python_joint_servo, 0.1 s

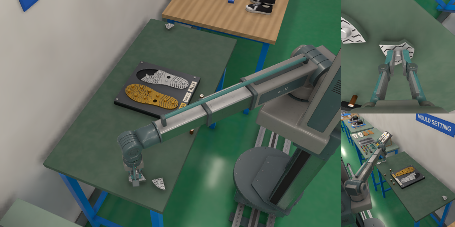R joints -61 88 162 162 0 -87 -77, 429 686 887, 0 0 -100, 67 74 0, 13. Torso joints 659. Base. Camera -13 1063 2009, 36 -50 -79, -82 -58 -1
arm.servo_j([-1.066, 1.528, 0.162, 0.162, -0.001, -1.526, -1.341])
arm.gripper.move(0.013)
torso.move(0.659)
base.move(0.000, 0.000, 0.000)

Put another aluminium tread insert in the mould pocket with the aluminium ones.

arm.servo_j([-1.053, 1.578, 0.158, 0.158, -0.001, -1.576, -1.363])
arm.gripper.move(0.000)
